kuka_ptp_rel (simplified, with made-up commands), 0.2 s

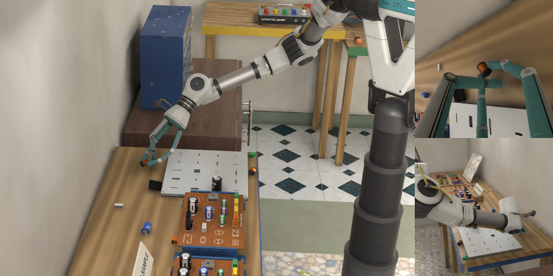R joints -33 37 28 78 -86 32 -61, 397 -613 23, 74 -1 -67, -67 2 -74, 26, tips 0 30 179, 14 5 203, -13 2 202. Torso joints 522. Base. Camera 1498 844 1033, -61 -65 -45, -74 67 2

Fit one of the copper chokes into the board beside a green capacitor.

PTP_REL {A1 -3.94, A2 3.93, A3 0.22, A4 6.59, A5 -4.15, A6 0.58, A7 22.19}
GRIP(11.3)
SET_torso({t1 -1.2})
